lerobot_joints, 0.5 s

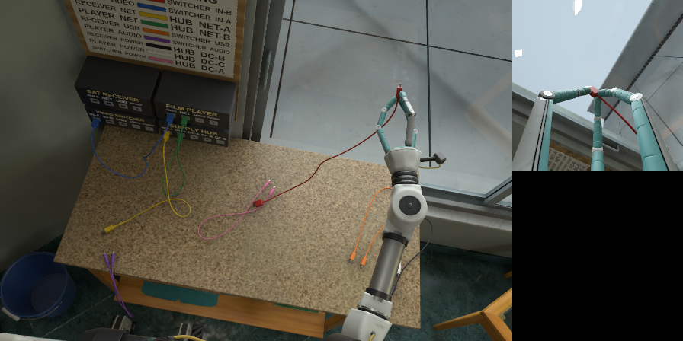R joints 18 71 -3 72 -33 19 -76, 709 -666 545, 100 6 7, 7 3 -100, 13, tips 0 -22 200, 8 3 200, -7 5 200. Torso joints 453. Base. Camera 22 -302 1419, 45 -3 -89, 11 -99 8
{"j1.pos": 17.7, "j2.pos": 70.7, "j3.pos": -3.4, "j4.pos": 72.4, "j5.pos": -32.6, "j6.pos": 19.2, "j7.pos": -76.2, "grip.pos": 7, "thumb_x.pos": 0.0, "thumb_y.pos": -21.9, "thumb_z.pos": 199.6, "index_x.pos": 7.5, "index_y.pos": 3.0, "index_z.pos": 199.6, "middle_x.pos": -7.4, "middle_y.pos": 4.6, "middle_z.pos": 199.8, "t1.pos": 453.2, "forward.pos": 0.0, "left.pos": 0.0, "turn_left.pos": 0.0}

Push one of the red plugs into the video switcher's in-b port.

{"j1.pos": 23.8, "j2.pos": 70.1, "j3.pos": -7.5, "j4.pos": 64.5, "j5.pos": -30.7, "j6.pos": 21.5, "j7.pos": -79.7, "grip.pos": 5, "thumb_x.pos": 0.0, "thumb_y.pos": -22.0, "thumb_z.pos": 199.6, "index_x.pos": -5.0, "index_y.pos": 1.4, "index_z.pos": 195.6, "middle_x.pos": 5.2, "middle_y.pos": 2.6, "middle_z.pos": 195.7, "t1.pos": 453.4, "forward.pos": 0.0, "left.pos": 0.0, "turn_left.pos": 0.0}
